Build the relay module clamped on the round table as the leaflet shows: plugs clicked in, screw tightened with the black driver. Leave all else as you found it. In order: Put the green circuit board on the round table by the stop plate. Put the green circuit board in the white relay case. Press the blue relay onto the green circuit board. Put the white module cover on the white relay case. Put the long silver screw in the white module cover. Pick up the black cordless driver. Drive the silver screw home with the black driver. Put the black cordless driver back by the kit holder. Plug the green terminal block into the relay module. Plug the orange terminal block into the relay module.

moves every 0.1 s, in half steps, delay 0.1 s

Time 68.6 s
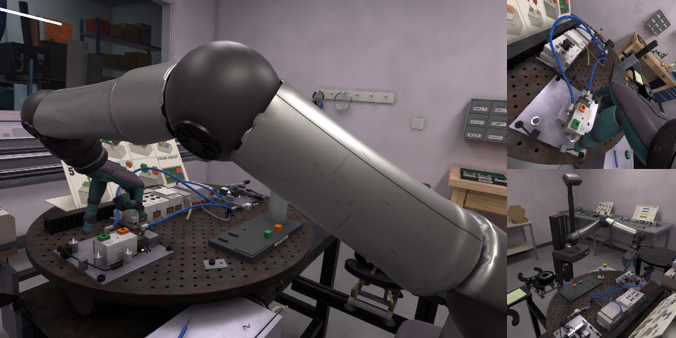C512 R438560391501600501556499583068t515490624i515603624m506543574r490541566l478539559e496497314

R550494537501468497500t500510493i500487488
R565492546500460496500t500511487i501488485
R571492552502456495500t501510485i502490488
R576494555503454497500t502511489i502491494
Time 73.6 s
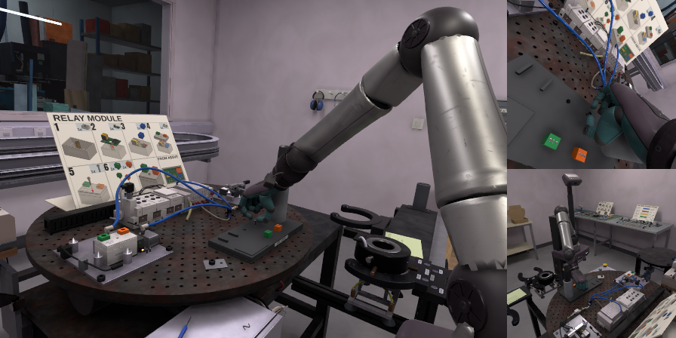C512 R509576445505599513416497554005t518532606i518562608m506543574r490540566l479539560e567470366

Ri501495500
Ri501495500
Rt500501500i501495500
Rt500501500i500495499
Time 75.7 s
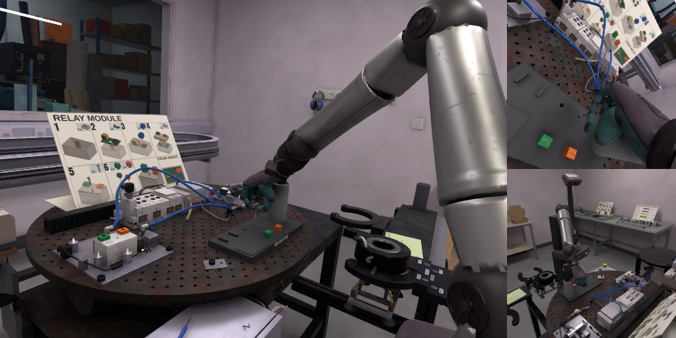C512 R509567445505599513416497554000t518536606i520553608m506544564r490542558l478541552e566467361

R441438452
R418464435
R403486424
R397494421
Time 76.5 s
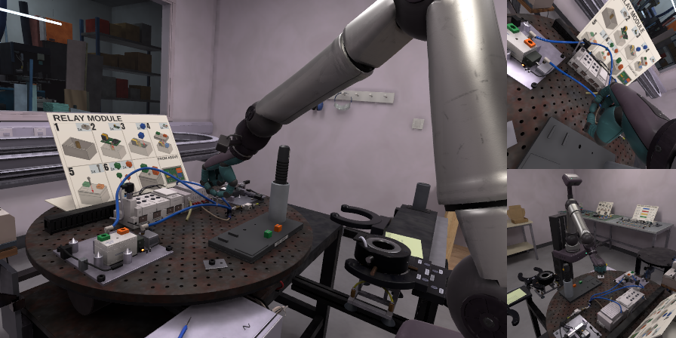C512 R482555424505599513416497554000t518536606i520553608m506545564r490542558l478541552e552461345

R399496420
R399496420
R397496421
R397496421
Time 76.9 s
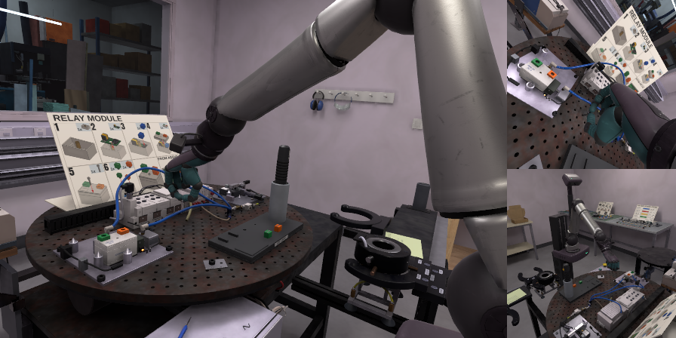C512 R464554411505599513416497554000t518536606i520553608m506545564r490542558l478541552e543462338

R400498422
R405504425
R424520439
R445538457
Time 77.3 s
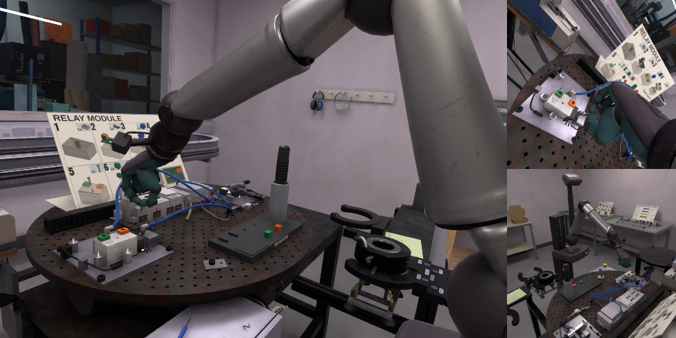C512 R446554397505599513416497555000t518536606i520553608m506545564r490542558l478541552e532465331

R473544478
R490538491
R499522498501498502500
hold
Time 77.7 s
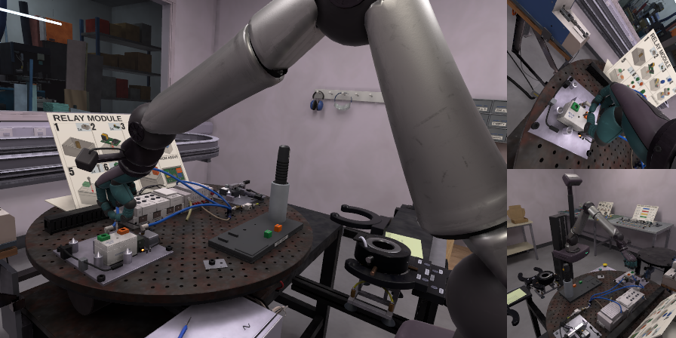C512 R438561391505599514416497554000t518536606i520553608m506545564r490542558l478541552e525468328

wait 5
R503498501
hold
hold
hold
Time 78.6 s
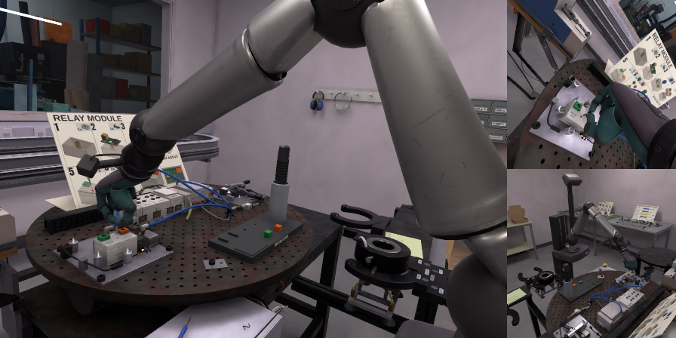C512 R438563391504599514416496554000t518536606i520553608m506545564r490542558l478541552e525469329

hold
R503500501
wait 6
R503502497500502500500
R505504496
R505506496
R504504499
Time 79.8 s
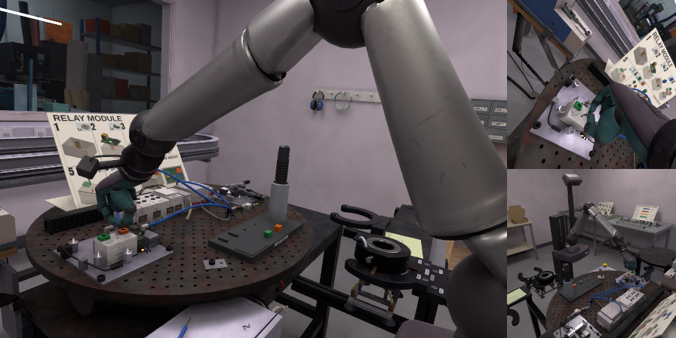C512 R438563391505599514416496554000t518536606i520553608m506545564r490542558l478541552e525469328

R503504501
R503504501
hold
R501502502
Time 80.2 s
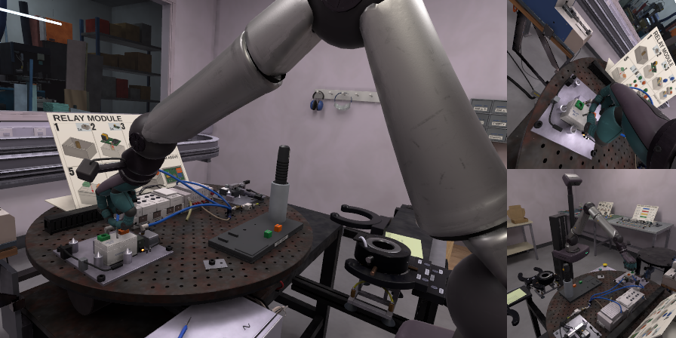C512 R438564391505599514416496554000t518536606i520553608m506545564r490542558l478541552e524469328

R501502504
hold
R503500501
hold
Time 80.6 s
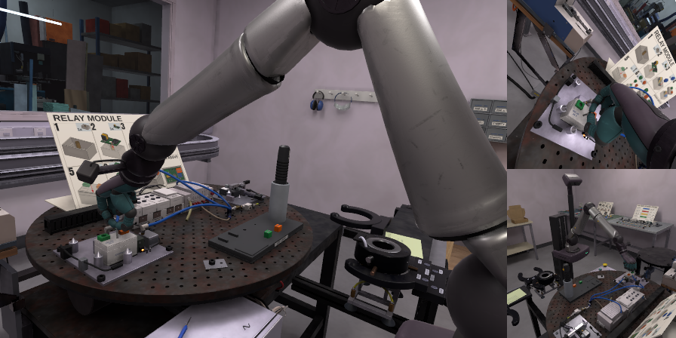C512 R438565391505599514416496554000t518536606i520553608m506545564r490542558l478541552e524469329

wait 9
R503500501
hold
R503502501
R502502499
R502502499
R502502499
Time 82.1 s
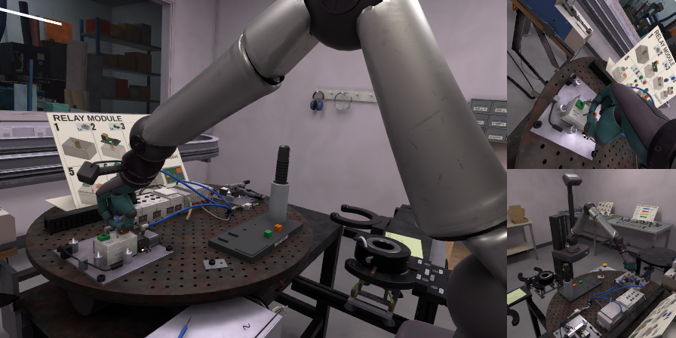C512 R438565391505599514416496554000t518536606i520553608m506545564r490542558l478541552e524469329

hold
hold
hold
R503502501
hold
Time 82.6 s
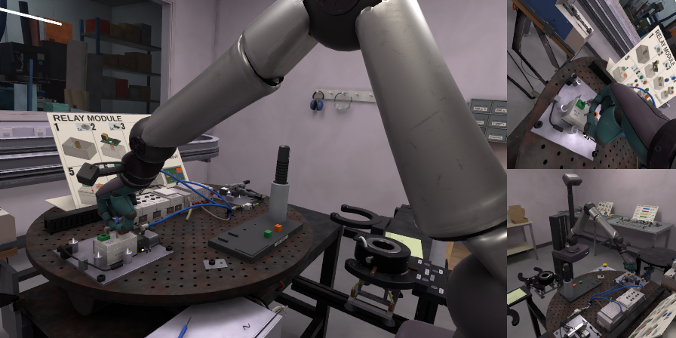C512 R438566391505599514416496554000t518536606i520553608m506545564r490542558l478541552e524470329

R503504501
R503506501
R503506501
R503506501
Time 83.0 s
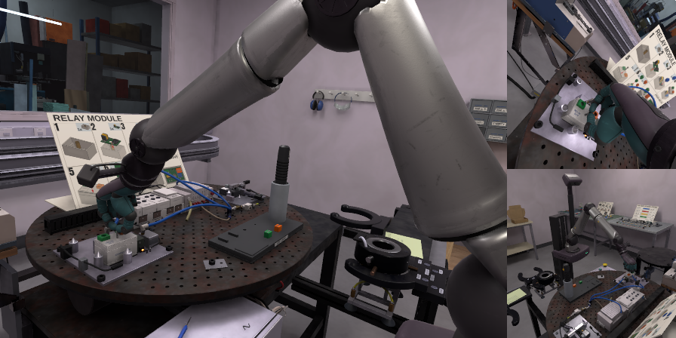C512 R438567391505599514416496554000t518536606i520553608m506545564r490542558l478541552e523470329

R503504501
R502504499
R502502499
hold
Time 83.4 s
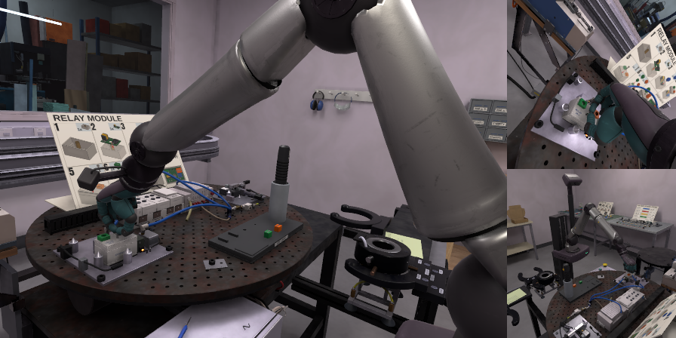C512 R438568392505599514416496554000t518536606i520553608m506545564r490542558l478541552e523470329

hold
Rt500503499i500497499
Rt500501500i500499500
Rt500499500i500501500
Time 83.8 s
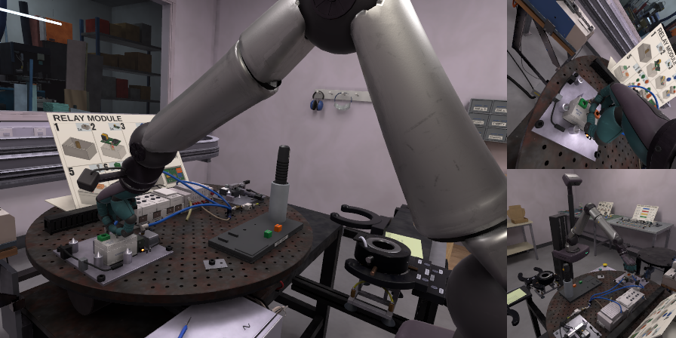C512 R438568391505599514416496554000t518536606i519553608m506545564r490542558l478541552e523470329

Rt500497500i500504500
Rt500494500i500506500
Rt500496500i499508500m500499504r500500502l500500502
Ri499506500m500499507l501498505
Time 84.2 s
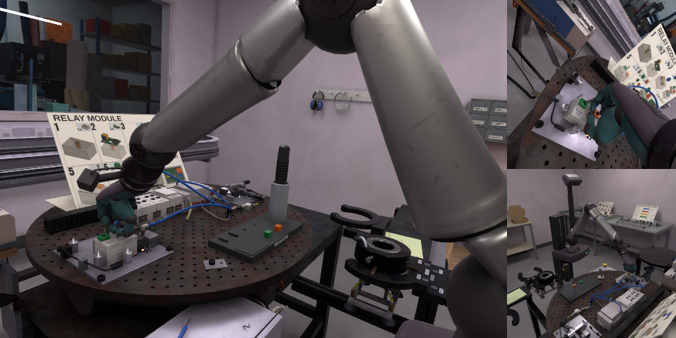C512 R438568391505599514416496554002t518533606i519556608m506545564r490542558l478541552e523470329

Rm500499507r500499506
Rm500500505l500500503
Rm500500503r500499505l500500502
Rr500500502l500500502
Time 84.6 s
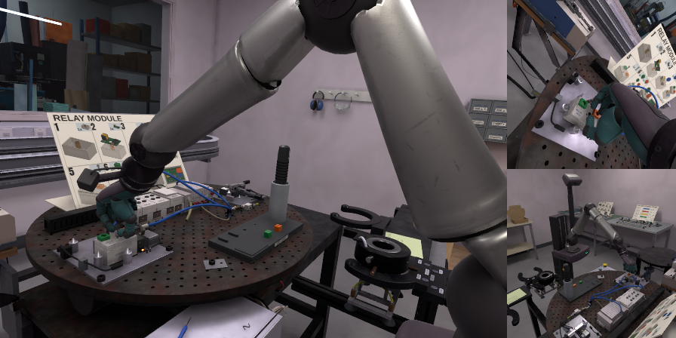C512 R438568391505599514416496554006t517531606i518562608m506543572r490541563l479540557e523470329

Rm500500501r500500502l501499502
hold
hold
R503486501
R503468501
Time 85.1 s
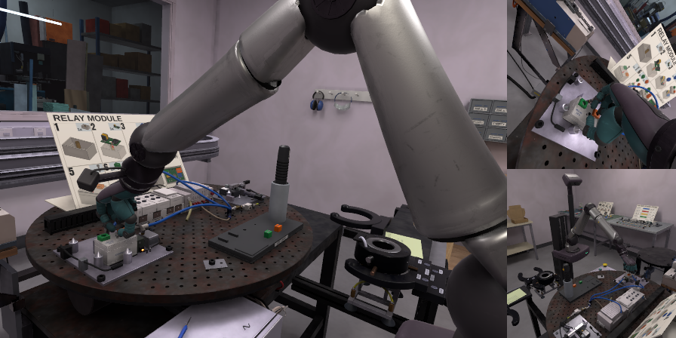C512 R438568391505599514416496554007t517531606i518562608m506543574r490540566l479539559e523470329

R503438501
R505412502
R511390507
R520382514
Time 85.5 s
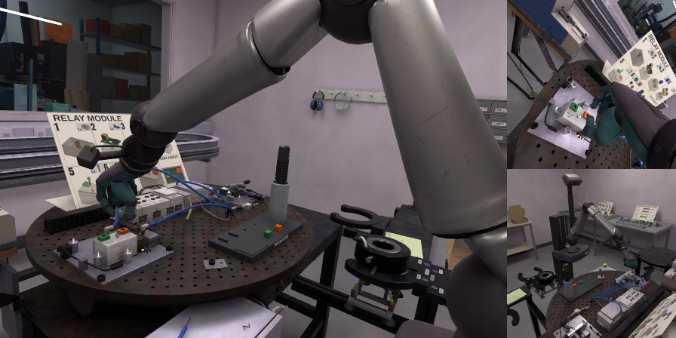C512 R439557392504599514416496554007t517531606i518562608m506543574r490540566l479539559e526468328

R533380524497500499500
R544386532
R562396545496500501500
R574410555496500501500
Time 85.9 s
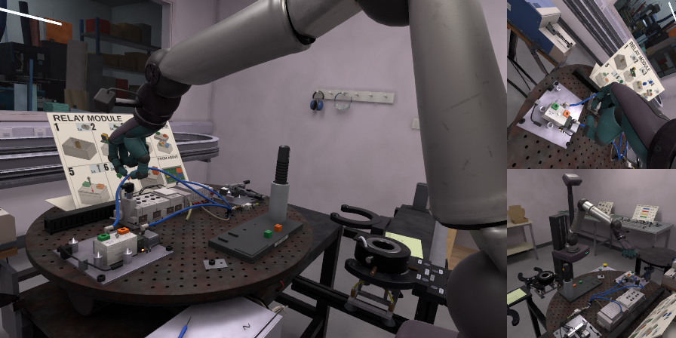C512 R444537396505599513416497555007t517531606i518562608m506543574r490540566l479539559e536463328

R589428567496500501500
R595442571496500501500
R604456576494500502500
R607468579494500502500
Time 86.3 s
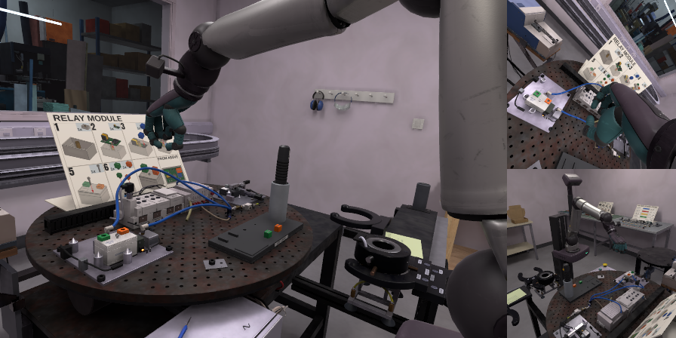C512 R459524407504599511416497555007t517531606i518562608m506543574r490540566l479539559e546459330

R610474580494500502500
R608476581
R608476581496500501500
R610476580494500502500
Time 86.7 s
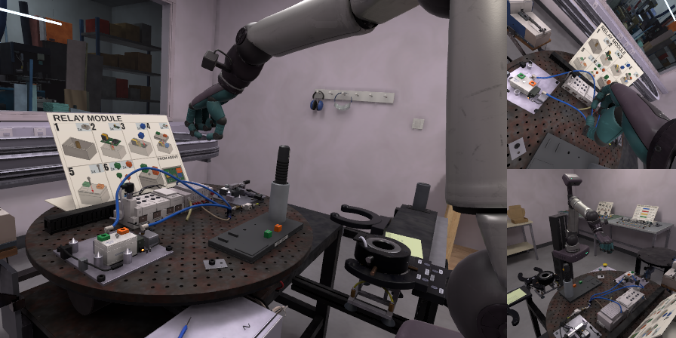C512 R478520421502600508416498555007t517531606i518562608m506543574r490540566l479539559e552458333

R610478580494500500500
R610476580494500502500
R610476580496500501500
R610476580496500501500
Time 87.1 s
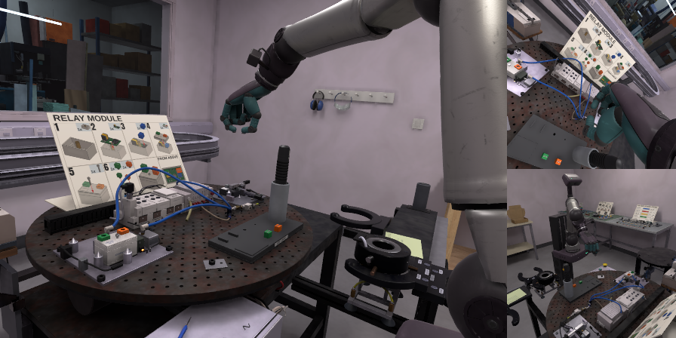C512 R496516435501600504416499555007t517531606i518562608m506543574r490540566l479539559e556459339

R609476579496500501500
R609480579494500502500
R602490573e507526564
R591502564496500501500e507526559
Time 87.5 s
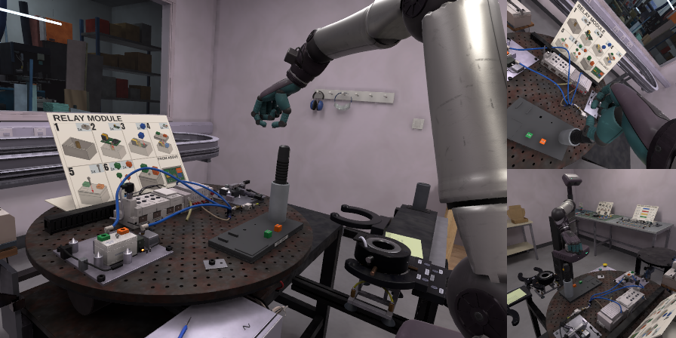C512 R515512450500600502416499555007t517531606i518562608m506543574r490540566l479539559e558462349

R561518541e507518542
R534526521
R510522505
hold
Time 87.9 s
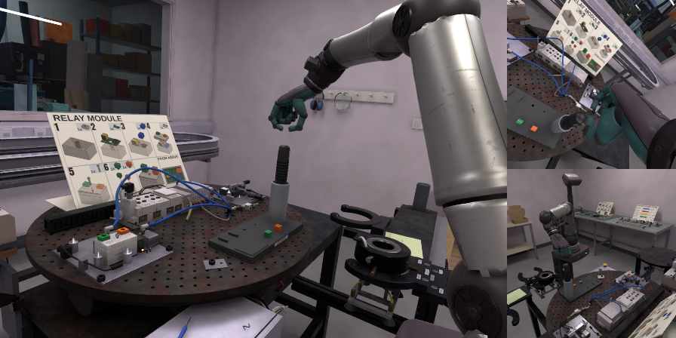C512 R525515457500600500416500555007t517531606i518562608m506543574r490540566l479539559e559465357

hold
hold
R501498497
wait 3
R500498496
hold
hold
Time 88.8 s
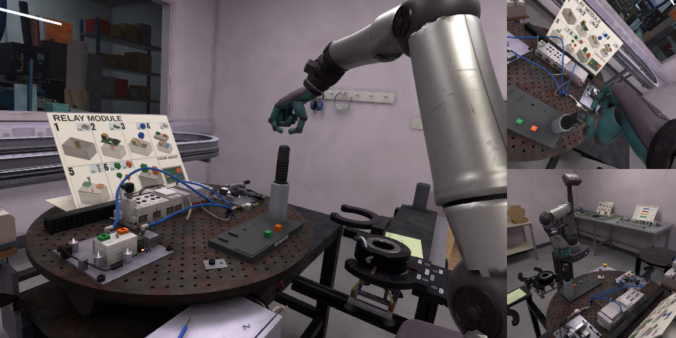C512 R525516457500600500416500555007t517531606i518562608m506543574r490540566l479539559e559465357

hold
hold
Rt500497505i499505506m500500505
Rt500486514i499518515m499502521
Rt501470518i501533516m498523542
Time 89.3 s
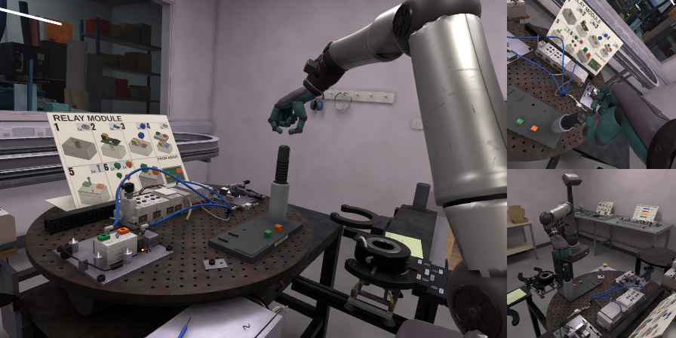C512 R525516457500600500416500555010t517529609i518566612m506543577r490540566l479539559e559465357

Rt500466512i503536508m500555544
Rt498473503i505520501m501553527
Rt497486498i505508499m502537508
Rt498493498i504503499m501517499
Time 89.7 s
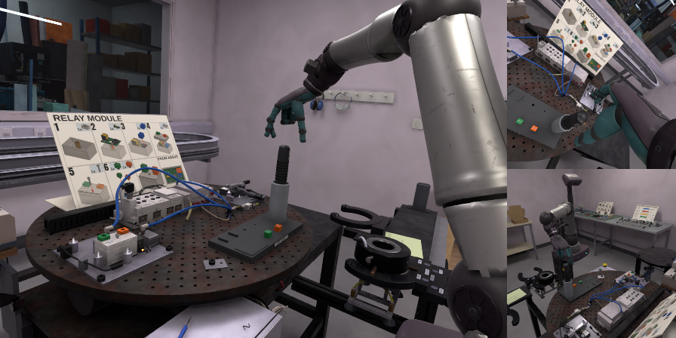C512 R525516457500600500416500555092t517492624i521603625m506595626r490540566l479539559e559465357

Rt499497499m500508499
hold
Ri500503499m500501500
hold
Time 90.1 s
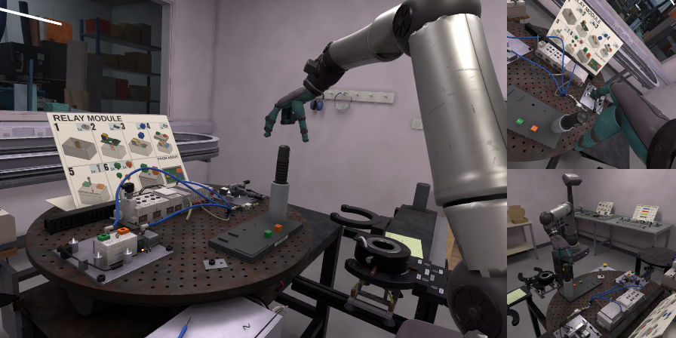C512 R525516457500600500416500555096t515488623i524602626m506606625r490540566l479539559e559465357

hold
hold
hold
R503508497t500506501i500496500m500496500
R503518497t500517501i500488500m500487500
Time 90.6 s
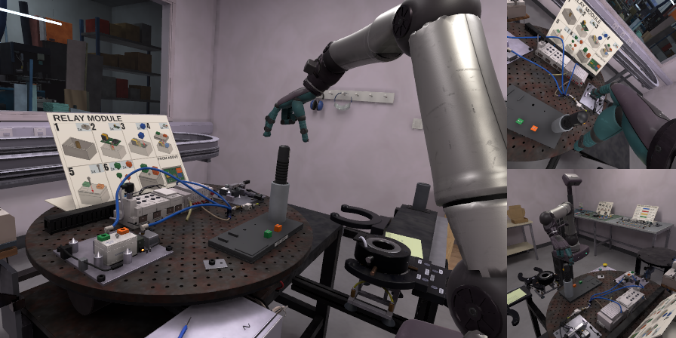C512 R525516457500600500416500555096t515488623i524604625m506606625r490540566l479539559e559465357

R501528497i500489500m500487500
R502532499t500512500i500493499m500488500
R502532499t500514500i500491499m500488500
R501530497t500508500i500488500m500488500
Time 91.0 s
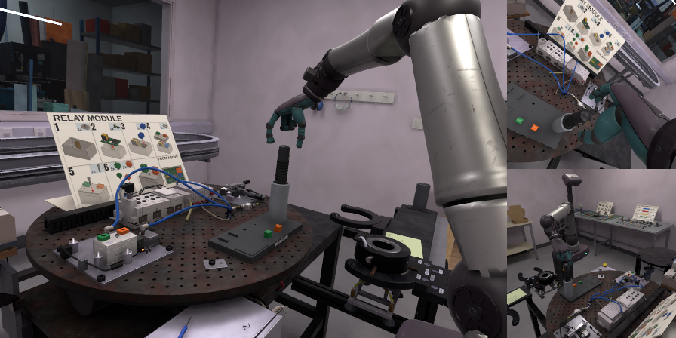C512 R525521457500600500416500555070t515506624i523591625m506591625r490540566l479539559e559465357

R501528497t500507500i500488500m500489500
R501526497t500504500i500495500m500495500
R501524497t500502500i500499500m500499500
R501520497t500512499i500495500m500495499r500500498l500500499
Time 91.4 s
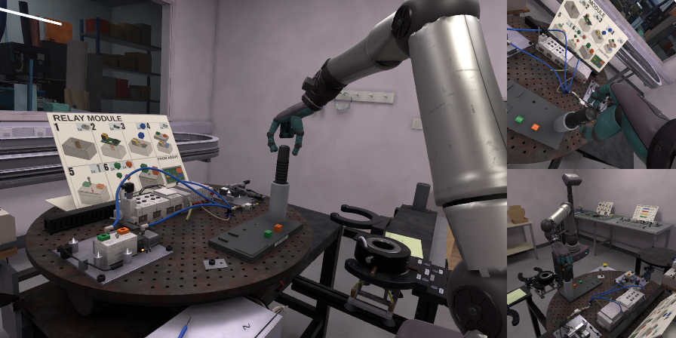C512 R525526457500600500416500555049t515515624i523579625m506579625r490540566l479539559e559465357

R501512497t500503500i500498500m500498500r500499500l500500501
Rt501510498i500493499m500493499r500500498l500500498
Rt500495501i500501500m500501501r500500501l500500501
hold
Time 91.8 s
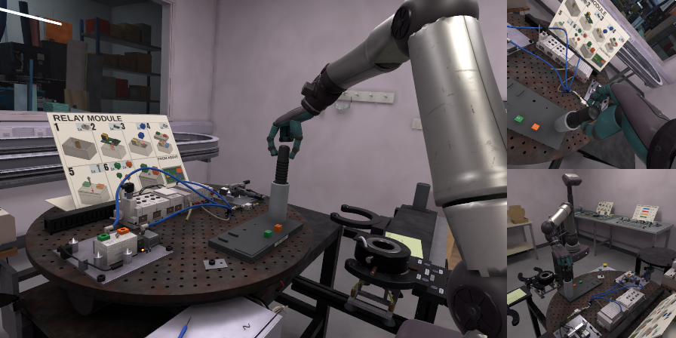C512 R525529457500600500416500555036t516523623i523574625m506574624r490540565l479539558e559466357

hold
Rt500511500i500488500m500488500
Ri500488500
Rt500502500i500495500m500495500
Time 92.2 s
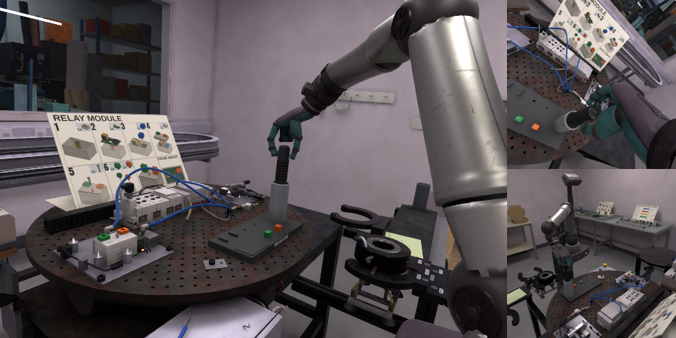C512 R525529457500600500416500555032t515523625i524570626m506570626r490540566l478539560e559466357

Rt501510497i500498499m500498498r500500499l501500499
Rt502523493i499492497m500493496r500500497l501500497
Rt503531488i498487495m499487494
Rt503530488i498484495m499485494r500500497l501500497
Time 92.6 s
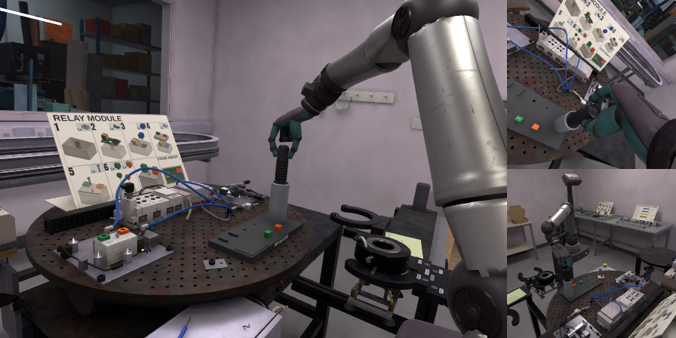C512 R525529457500600500416500555026t515528624i524568625m506568625r490540564l479539558e559466357

Rt503530488r500500497l501500497
Rt502528489
Rt501521493i498487497m500489496r500500497l500500498
Rt501520494l500500498
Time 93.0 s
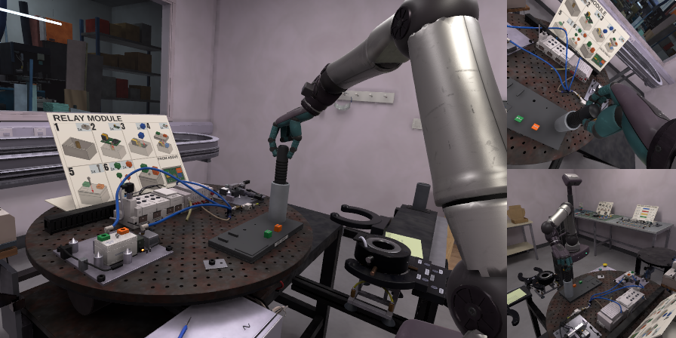C512 R525529457500600500416500555025t515529624i524569625m505568625r490540561l479539555e559466358

Rt501519494i498488497m500490496r500501497l500500498
R501492497t501517495i499489497m500491497l500501498
R501480497i499490497r500501498
R501462497t501517495r500501498l500501499
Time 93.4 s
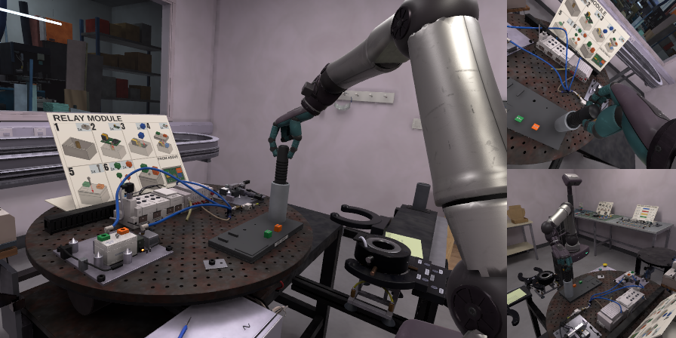C512 R525528457500600500416500555025t515527624i524568625m505567625r490541558l479540552e559466358

R501446497t501519494l500501499
R501434497r500501499l500501499
R501426497t502523493i499488497m500489496r499502499
R503416497t502526491i498486496m500488495l500501500
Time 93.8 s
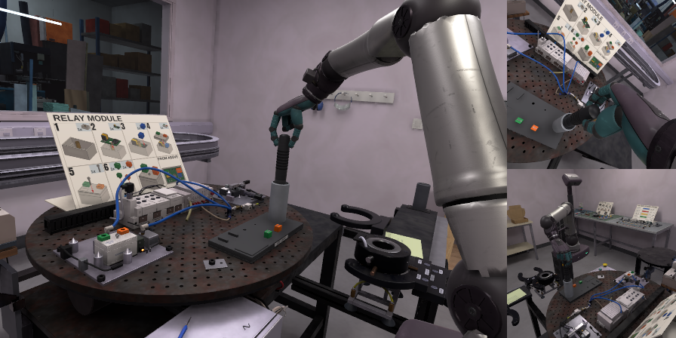C512 R525520457500600500416500555025t515527624i524568625m505567625r490542556l478541551e560465357

R503406497t502527490i498485496m500487495
R500396496
R495390493
R480402480498500501500t502526491
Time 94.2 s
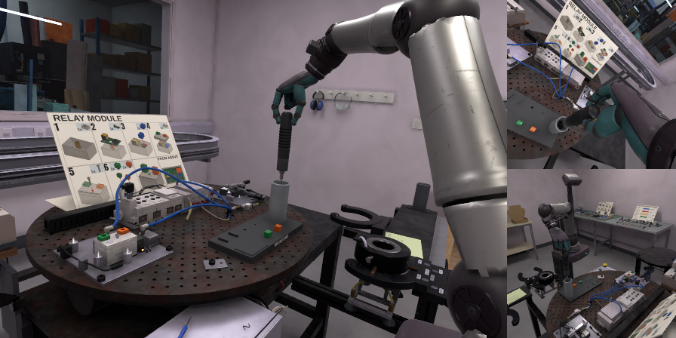C512 R525503457500600500416500555025t515528624i523568625m506567625r490543556l478542551e560466357

R452426458
R425454437t502524492i498487496m500488496
R406476422500500500500t502523492m500489496
R401490418i499488496
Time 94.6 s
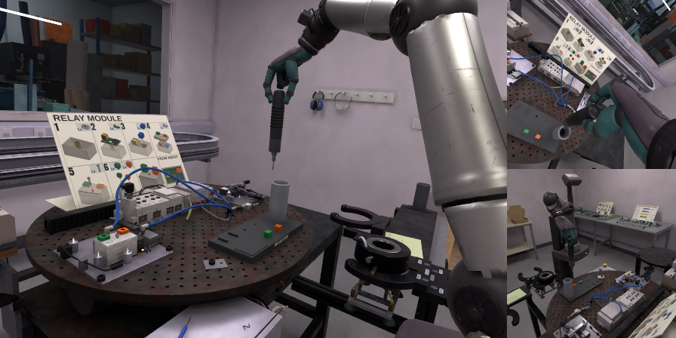C512 R516492450500600500416500555025t515528624i523568625m506567625r490543556l478542551e558465356

R401498418t502522493m500490496
R399500419
R399500419
R399500419
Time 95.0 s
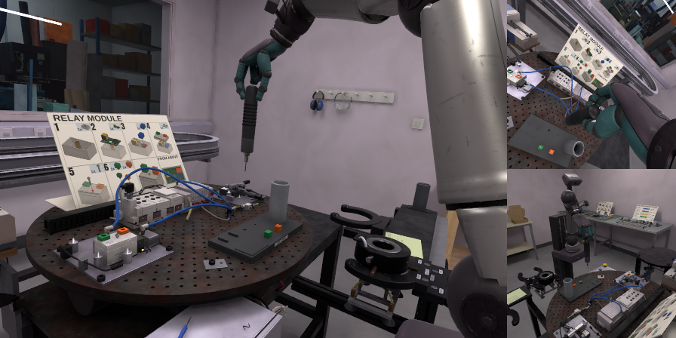C512 R498492436500600500416500555025t515528624i524568625m506567625r490543556l478542551e555461345

R401500418
R401500418
R399498420
R399500420
